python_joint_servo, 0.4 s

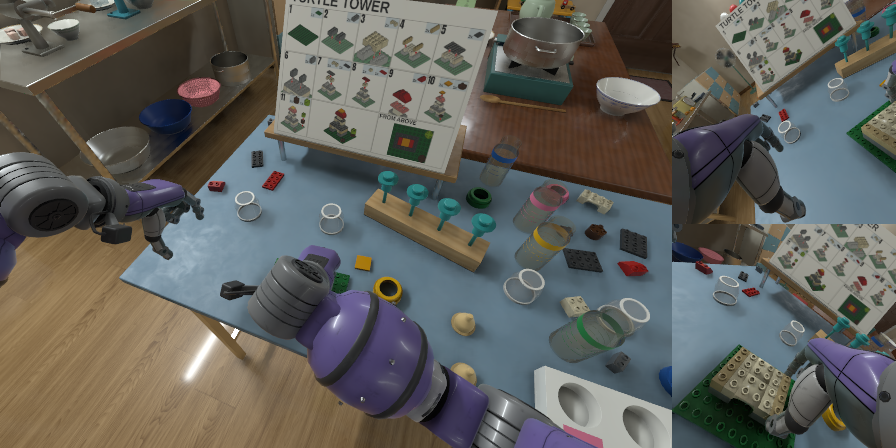R joints 42 4 -57 110 -19 -103 67, 404 42 808, 0 2 -100, 96 -27 0, 38, tips 15 11 125, 15 84 125, 6 45 63, -10 43 56. L joints 46 67 -32 118 54 -57 22, 472 269 888, 1 0 -100, -94 34 -1, 50, tips 15 -2 124, 15 -91 125, 6 -44 74, -10 -40 66. Torso joints 437. Base. Head 0 52. Camera 158 0 1313, 62 0 -79, 0 -100 0
right.servo_j([0.738, 0.062, -0.996, 1.911, -0.332, -1.793, 1.163])
right.gripper.move(0.038)
right.move_thumb(0.015, 0.011, 0.125)
right.move_index(0.015, 0.084, 0.125)
right.move_middle(0.006, 0.045, 0.063)
right.move_ring(-0.010, 0.043, 0.056)
left.servo_j([0.808, 1.177, -0.563, 2.060, 0.940, -0.987, 0.387])
left.gripper.move(0.050)
left.move_thumb(0.015, -0.002, 0.124)
left.move_index(0.015, -0.091, 0.125)
left.move_middle(0.006, -0.044, 0.074)
left.move_ring(-0.010, -0.040, 0.066)
torso.move(0.437)
base.move(0.000, 0.000, 0.000)
head.move(0.001, 0.908)

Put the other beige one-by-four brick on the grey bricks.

right.servo_j([0.732, 0.063, -0.998, 1.897, -0.334, -1.779, 1.168])
right.gripper.move(0.024)
right.move_thumb(0.016, 0.030, 0.122)
right.move_index(0.016, 0.064, 0.123)
right.move_ring(-0.010, 0.043, 0.055)
left.servo_j([0.810, 1.176, -0.563, 2.059, 0.942, -0.988, 0.385])
left.move_index(0.015, -0.092, 0.125)
left.move_ring(-0.010, -0.041, 0.066)
head.move(-0.001, 0.906)
